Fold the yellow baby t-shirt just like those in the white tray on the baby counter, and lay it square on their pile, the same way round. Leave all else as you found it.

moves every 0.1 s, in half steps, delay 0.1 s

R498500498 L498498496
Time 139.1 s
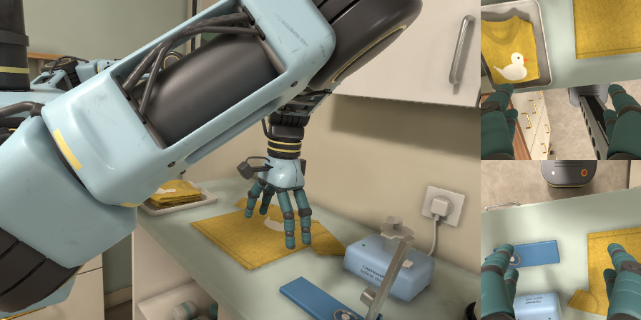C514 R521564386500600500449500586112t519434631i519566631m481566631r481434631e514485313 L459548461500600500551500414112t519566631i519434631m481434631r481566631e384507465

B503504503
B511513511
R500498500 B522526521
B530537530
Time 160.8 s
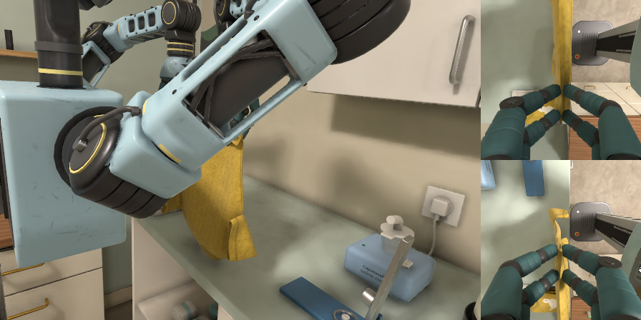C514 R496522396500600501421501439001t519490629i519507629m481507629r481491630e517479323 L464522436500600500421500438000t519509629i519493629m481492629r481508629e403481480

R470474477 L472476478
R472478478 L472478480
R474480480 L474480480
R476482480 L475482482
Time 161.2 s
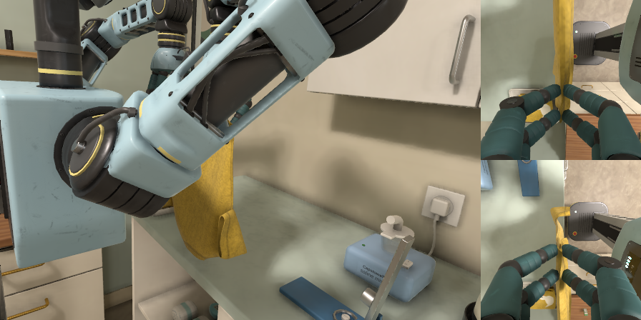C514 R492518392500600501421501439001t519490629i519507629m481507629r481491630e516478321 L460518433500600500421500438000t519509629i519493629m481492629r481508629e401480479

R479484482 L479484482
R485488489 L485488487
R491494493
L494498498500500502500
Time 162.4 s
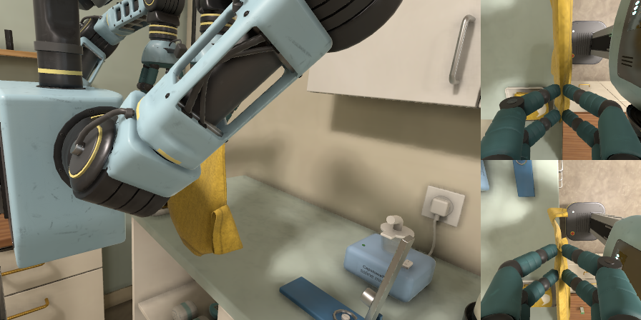C514 R489515390500600500421500439001t519490629i519507629m481507629r481491630e515477320 L457516430499600500421499438000t519509629i519493629m481492629r481508629e400479478

L498498498
hold
hold
hold
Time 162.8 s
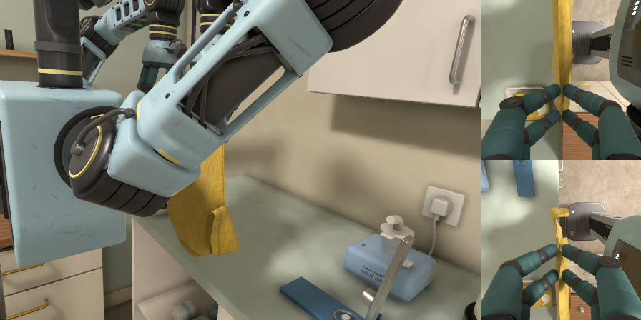C514 R489515390500600500421500439001t519490629i519507629m481507629r481491630e515477320 L457515430499600500421499438000t519509629i519493629m481492629r481508629e400479478

hold
R493500491 L493500491e494494496
R485502485 L485502485
R480504476 L480504476502500498500
R474504470 L474506472
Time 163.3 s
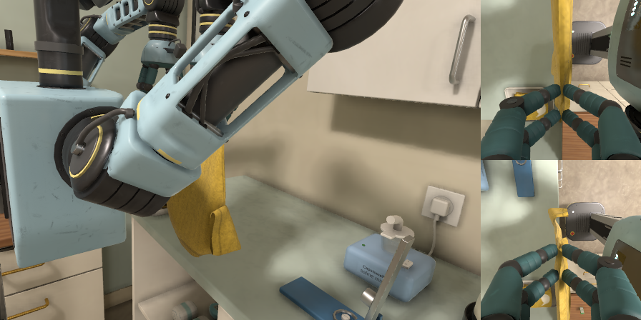C514 R488516389500600500421500439001t519490629i519507629m481507629r481491630e515477319 L456516429499600500421499438000t519509629i519493629m481492629r481508629e399478478

R474508470498498500500 L474508470
R476512472 L476512472
R482516476 L484516479
R489518483 L489520485
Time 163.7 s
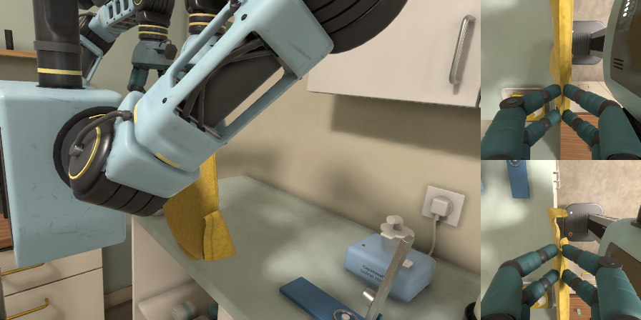C514 R484517384500600500421500438001t519490629i519507629m481507629r481491630e514478316 L452517425500600501421501438000t519509629i519493629m481492629r481508629e399478477

R493524487 L495524488
R497528492e516518497 L497528490
R497534492 L497534492
R498540494 L498540494
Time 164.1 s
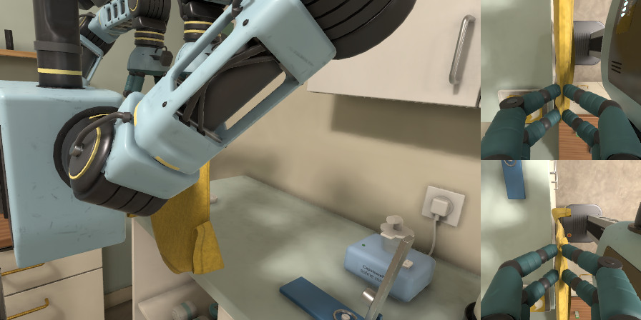C514 R483521382500600500421500438001t519490629i519507629m481507629r481491630e516480315 L451521423500600501421500438000t519509629i519493629m481492629r481508629e399478477

R498544494 L498544496e502504506
R498546496 L498546496
R498546496 L496544496
R498544496 L496544498
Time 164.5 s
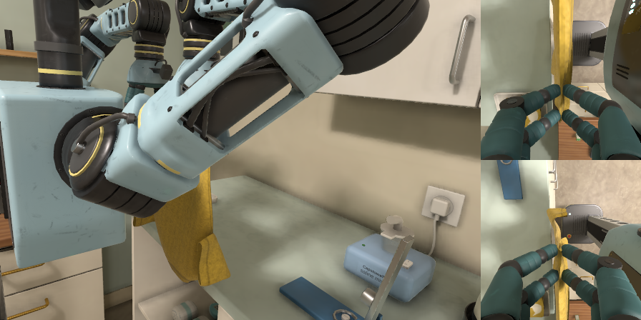C514 R483527382500600499421500438001t519490629i519507629m481507629r481491630e518482315 L452527423500600501421500438000t519509629i519493629m481492629r481508629e400479478

R498540498 L498540498
R498534498 L498534500
R498524498 L498524500
hold
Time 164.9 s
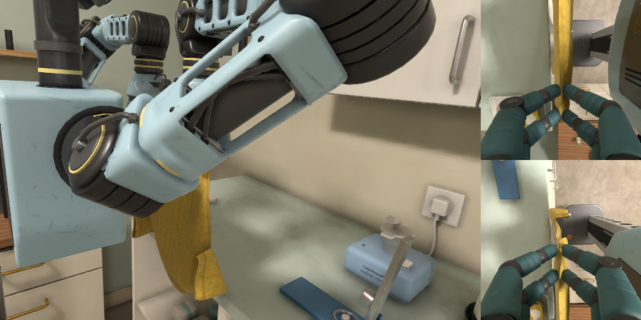C514 R483534382500600499421500438001t519490629i519507629m481507629r481491630e519484315 L451534422500600501421500438000t519509629i519493629m481492629r481508629e401480479

hold
hold
hold
hold
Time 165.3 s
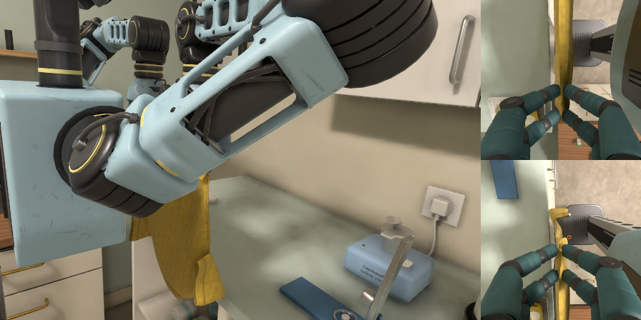C514 R483536381500600499421500438001t519490629i519507629m481507629r481491630e520484315 L451535422500600501421500438000t519509629i519493629m481492629r481508629e401480479

hold
hold
hold
hold
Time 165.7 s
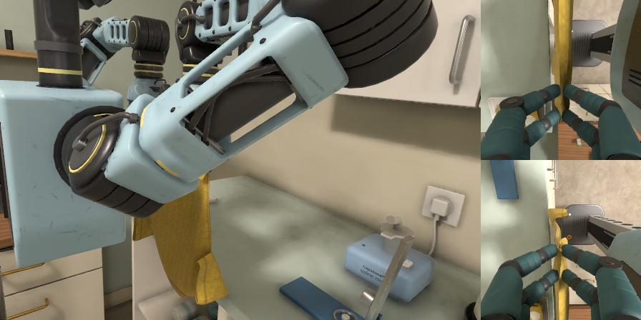C514 R483535381500600499421500438001t519490629i519507629m481507629r481491630e520484315 L451535422500600501421500438000t519509629i519493629m481492629r481508629e401480479

R504500504 L506502504
R513504511 L513504511
R521506518 L521506518
R526508522 L526508520
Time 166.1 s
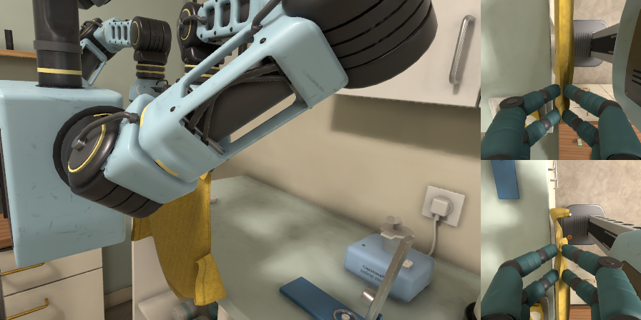C514 R485536383500600499421500438001t519490629i519507629m481507629r481491630e520485316 L453536424500600501421500438000t519509629i519493629m481492629r481508629e402481480

R530508525502500500500 L530510523
R530510527 L532510525e512508503
R534512529 L534512527e512508503
R536514529 L536514529e512508505
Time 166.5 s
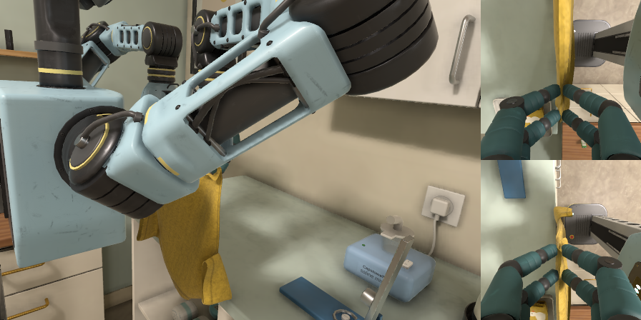C514 R490538387499600500421499438001t519490629i519507629m481507629r481491630e522486318 L458538428500600500421500438000t519509629i519493629m481492629r481508629e404482481

R538516531 L538516531
R539518533 L539518533
R541520534e508504521 L541520534
R541522534e508504521 L541522534
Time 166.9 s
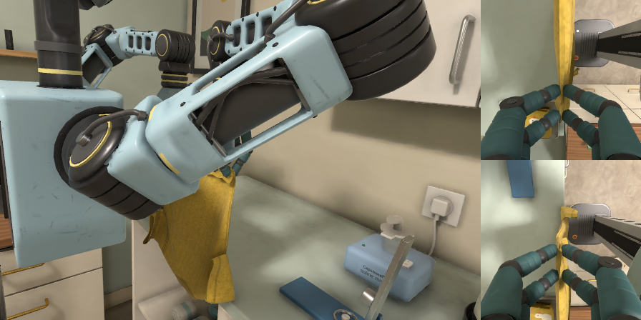C514 R497540392499600500421499438001t519490629i519507629m481507629r481491630e524487321 L465541433500600500421500438000t519509629i519493629m481492629r481508629e406484482

R543524536 L543524534
R541526536 L543528536
R543530536 L543530536
R545532536 L543534536
